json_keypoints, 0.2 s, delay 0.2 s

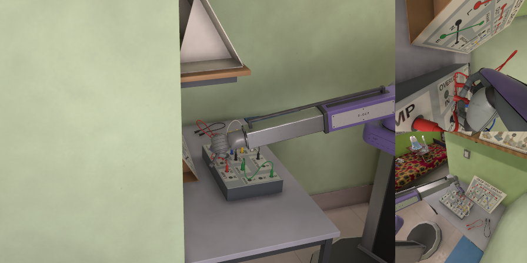R 590 -480 898, -66 0 -75, 0 -100 0, 0, tips 17 37 104, 21 57 103, 7 32 69, -8 29 64, -17 31 56. Base. Camera 1702 817 1928, -53 -71 -47, -80 60 0
{"arm": {"points": [668.8, -479.6, 988.2, 589.7, -469.8, 898.0, 589.7, -489.8, 898.0], "thumb": [16.6, 37.5, 104.4], "index": [21.0, 56.6, 103.3], "middle": [7.1, 32.2, 69.1], "ring": [-8.2, 28.9, 63.6], "little": [-17.1, 31.1, 55.8]}, "base": [0.0, 0.0, 0.000]}

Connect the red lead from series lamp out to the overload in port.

{"arm": {"points": [670.0, -480.8, 988.0, 591.1, -471.1, 897.6, 591.1, -491.1, 897.7], "thumb": [18.9, 46.7, 99.1], "index": [21.2, 48.7, 98.2], "middle": [7.1, 32.2, 69.0], "ring": [-8.0, 29.4, 63.2], "little": [-16.1, 31.1, 56.8]}, "base": [0.0, 0.2, 0.000]}
